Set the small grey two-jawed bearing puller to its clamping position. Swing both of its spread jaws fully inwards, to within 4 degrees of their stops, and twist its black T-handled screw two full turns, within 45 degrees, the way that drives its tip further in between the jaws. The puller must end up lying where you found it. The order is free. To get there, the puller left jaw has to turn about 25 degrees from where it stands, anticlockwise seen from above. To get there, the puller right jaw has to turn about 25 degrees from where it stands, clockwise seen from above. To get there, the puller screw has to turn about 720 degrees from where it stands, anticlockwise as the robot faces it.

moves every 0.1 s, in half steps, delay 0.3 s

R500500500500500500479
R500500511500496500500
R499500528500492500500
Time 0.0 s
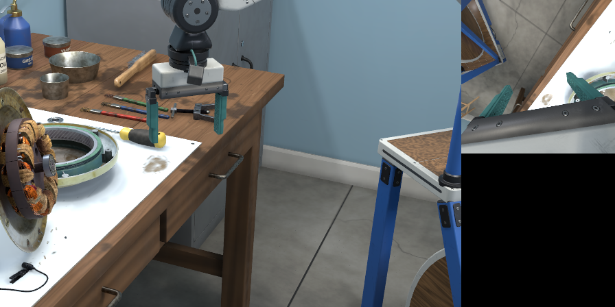C525 R486639559500600500409500459110

R499500548500486500500
R500500564500480500500
R498498582500474500500
R498498593500470500500
R497496602500468500500
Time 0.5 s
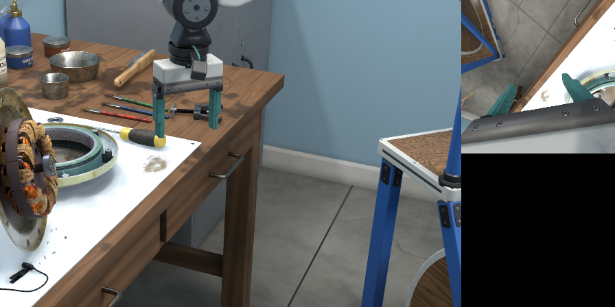C525 R485639567500600500412500452089

R497496602500468500500
R497496602500468500500
R499498600501468499500
R499500600503470500500
R497500602501468501500
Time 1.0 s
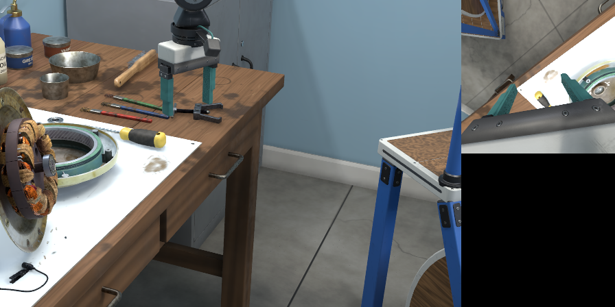C525 R484638594500600499430499428089

R497502602500468500500
R496506600501468499500
R497510599501468499500
R499512600500468500500
R497516602500468500500
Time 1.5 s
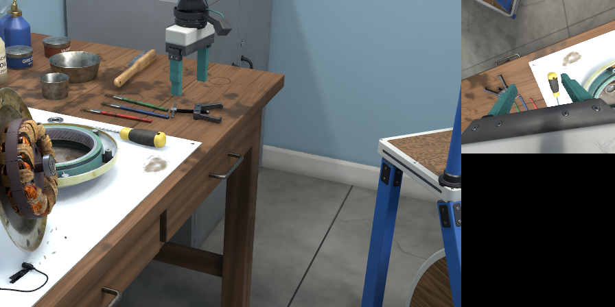C525 R484638622500600500455500411089

R497522602500470500500
R498522593501472501500
R498518579501476501500
R497516558501480499500
R499512540501486499500
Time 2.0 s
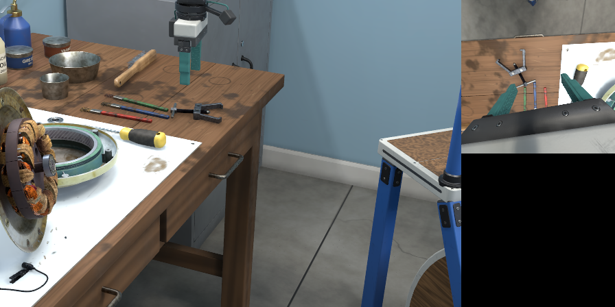C525 R483643650500600499484499401089

R499504523
R501502513501498501500
R500502503
R500500500
hold
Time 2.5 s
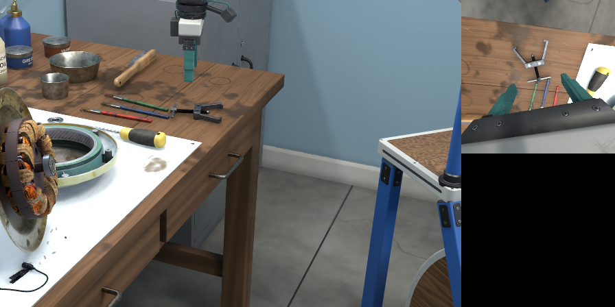C525 R482646662500600500498500400089

hold
R490512501
R480526502
R476538504
R473542504
R473550504
R476554504500502500500
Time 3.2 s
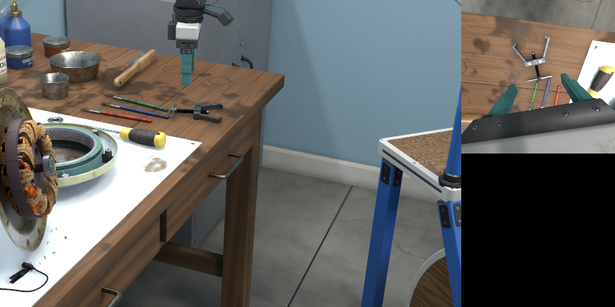C525 R480649663500600500498500400089

R483552502
R490546501499500501497
R496538501
R499532501500500500500
R499524499
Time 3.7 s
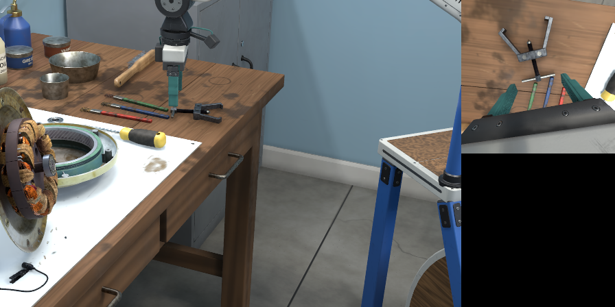C525 R474663664500600500497500400089

R499518499
R500508500
hold
hold
R500500500500500500497
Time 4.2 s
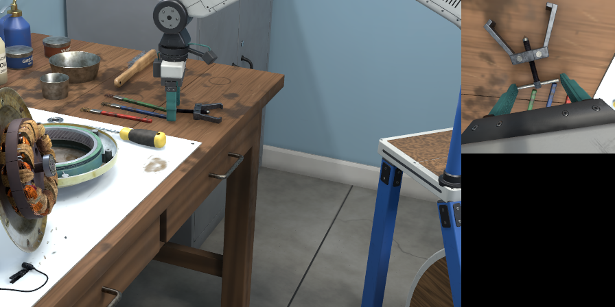C525 R473671664500600500497500400086

hold
hold
R500500500500500500497
hold
R500498500500500500497
hold
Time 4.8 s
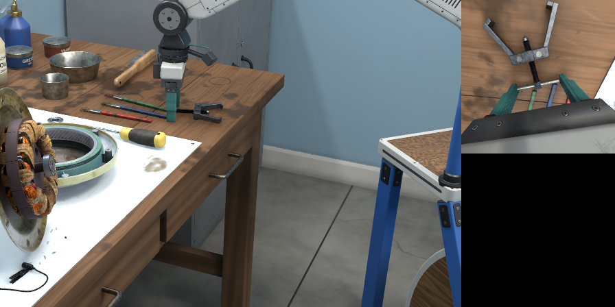C525 R473672664500600500497500400080

hold
hold
hold
R499482501
R499462501
R503438500
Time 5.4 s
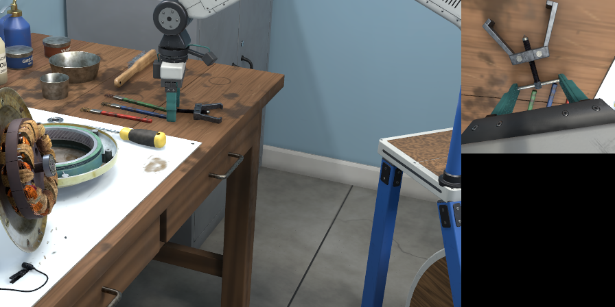C525 R473672664500600500497500400080

R513424499
R528422498
R545432498
R557444499
R564458497
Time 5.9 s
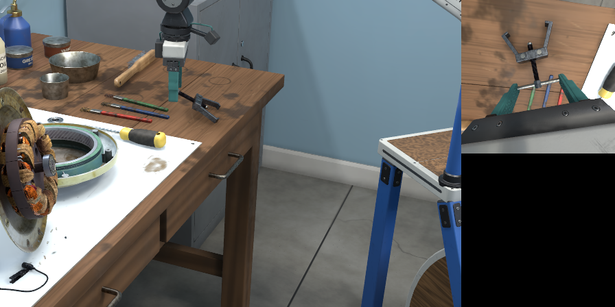C525 R474659664500600500497500400080

R567474498
R562486499
R551496499
R538500500500498500500
R520496498500486500500
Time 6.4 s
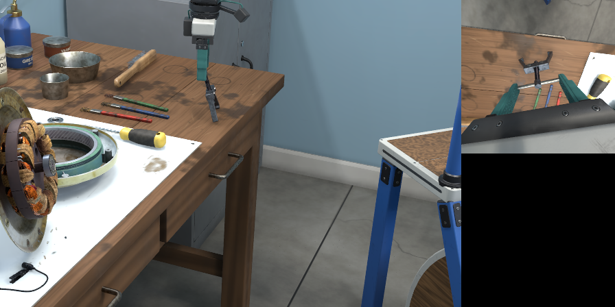C525 R491646663500600500498500400080

R504490499501468499500
R497490500501444499500
R499494501500424500500
R499496501500412500500
R500496500500408500500
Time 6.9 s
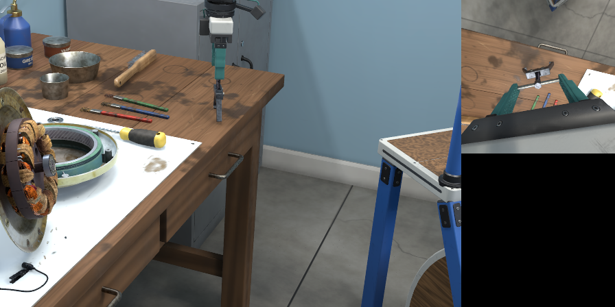C525 R497644663500600500515500401080

R500498500500408500500
R500496500500408500500
R500496500500408500500
R500496500500408500500
R500498500500408500500
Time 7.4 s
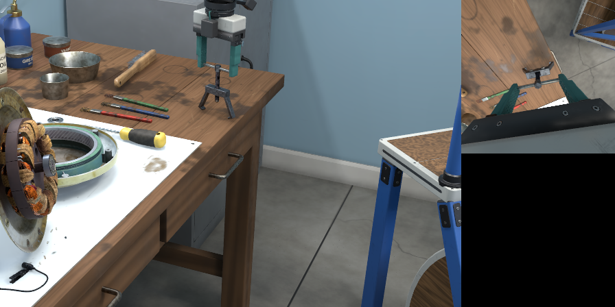C525 R497644663500600500585500447080

R500498500500406500500
R500498500500406500500
R500498500500408500500
R501498499500410500500
R501498499500416500500
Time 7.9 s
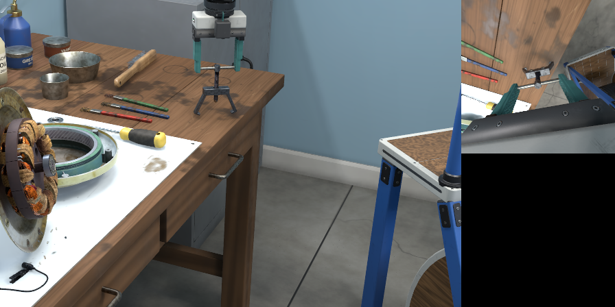C525 R497644663500600500594500533080

R500506500501436501500
R500512500501460501500
R500508500500494500500
R501506501499526499500
R503506500499556499500
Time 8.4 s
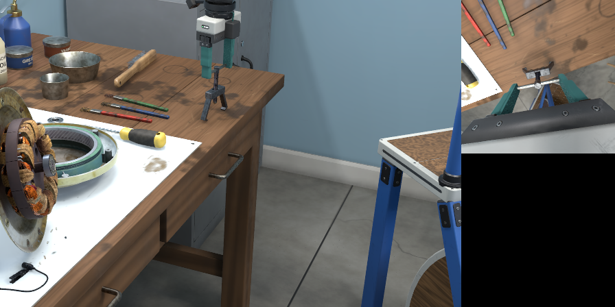C525 R497645663499600500548500588080

R503506500500580500500
R503506500500594500500
R501506501500600500500
R501506501499602499500
R503506500499604499500
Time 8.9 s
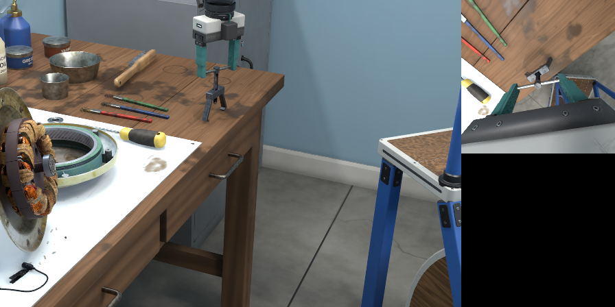C525 R497645663499600500581501559080

R503506500500604497500
R504506502500604497500
R503506500499604499500
R503506500500604500500
R503506500499606499500
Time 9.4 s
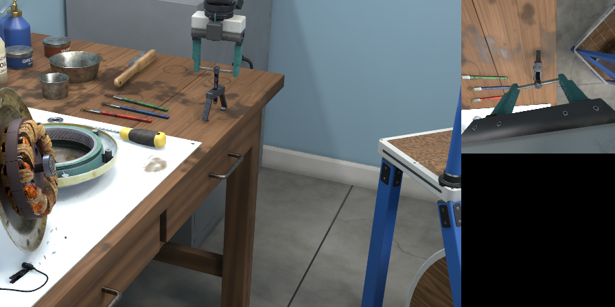C525 R497646663499600500595501467080

R503506500499604499500
R503504500499604499500
R503504500499604499500
R503504500499604499500
R501504499499604499500
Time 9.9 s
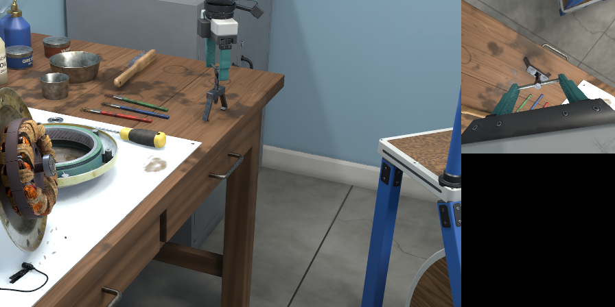C525 R497646663499600500526501403080

R501504499499604499500
R501504499500604500500
R501504499500604500500
R501504499500604500500
R500504500500604500500
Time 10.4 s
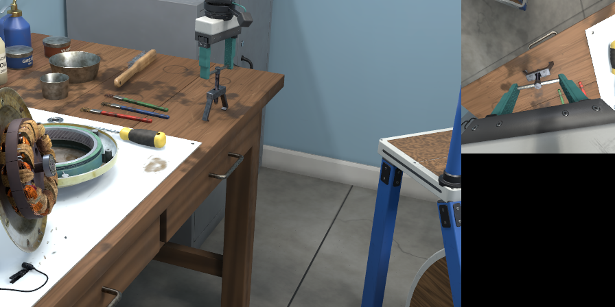C525 R497646663500600500434500424080

R500504500500604500500
R499504499499604501500
R499504499499602501500
R500504500500598500500
R500504500501588501500
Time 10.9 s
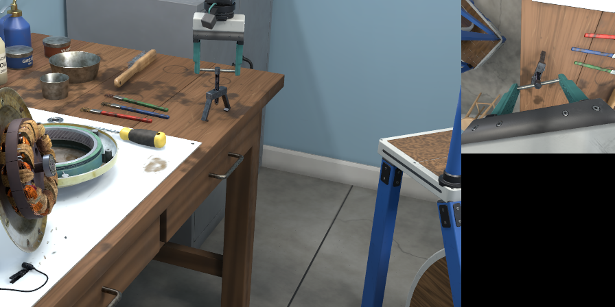C525 R497646663500600500401500512080

R500504500501566501500
R500502500500546500500
R500502500500524500500
hold
hold
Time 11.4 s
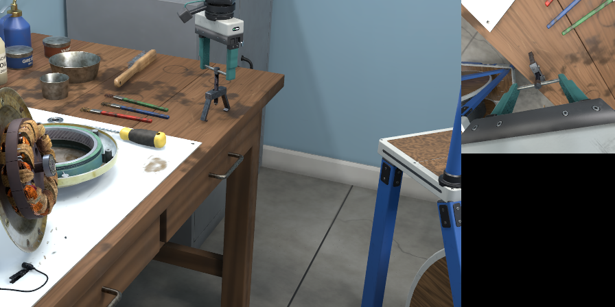C525 R497646663501600500437500578080

R500496500501486501500
R500490500501466501500
R500488500500442500500
R500492500500422500500
R500496500500410500500
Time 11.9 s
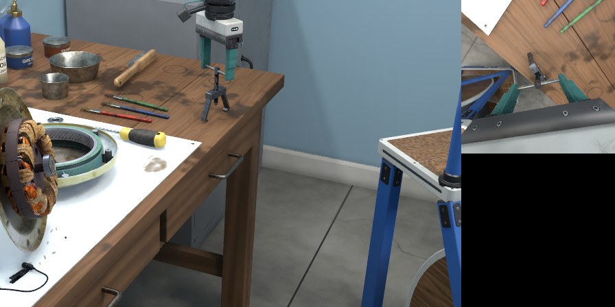C525 R497646663500600501436500577080

R500496500500402500500
R500496500500400500500
R500496500500400500500
R500498500499398499500
R500498500499398499500
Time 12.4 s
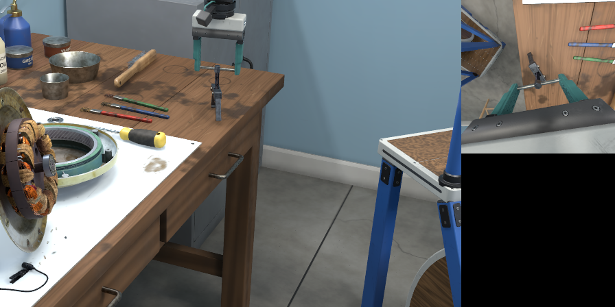C525 R497645663500600500400500506080

R500498500500400500500
R500496500500400500500
R500496500500398500500
R500498500500398500500
R500498500500400500500
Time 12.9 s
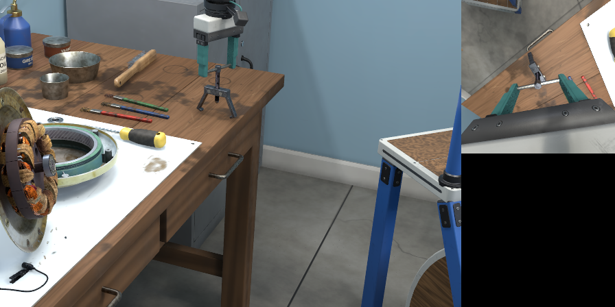C525 R497645663500600500438500421080

R500498500500400500500
R500496500500398500500
R500496500500398500500
R500498500500400500500
R501498499500400500500
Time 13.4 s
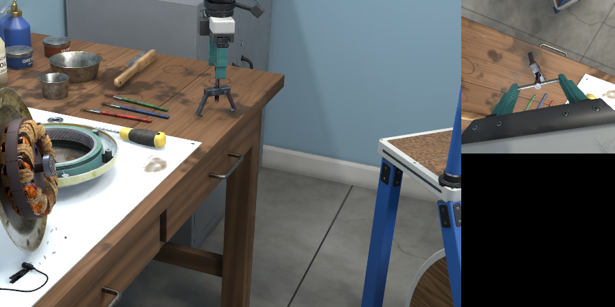C525 R497645663500600500531500405080

R501498499500398500500
R500496500500398500500
R501498501500398500500
R501498501500400500500
R500498500501400501500
